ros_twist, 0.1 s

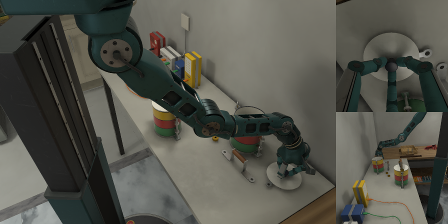R 597 113 29, 0 0 -100, -98 21 0, 20, tips 0 -20 152, 16 9 152, -15 9 152. Base. Camera 231 -504 860, -7 75 -66, 100 6 -4

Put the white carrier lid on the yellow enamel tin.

twist: {linear: {x: 0.000, y: 0.000, z: 0.000}, angular: {x: 0.00, y: 0.00, z: 0.00}}
gripper: {position: 0.004}
thumb: {thumb_x: 0.000, thumb_y: 0.000, thumb_z: 0.000}
index: {index_x: 0.000, index_y: 0.000, index_z: 0.000}
middle: {middle_x: 0.000, middle_y: 0.000, middle_z: 0.000}
cmd_vel: {linear: {x: 0.000, y: 0.000}, angular: {z: 0.00}}
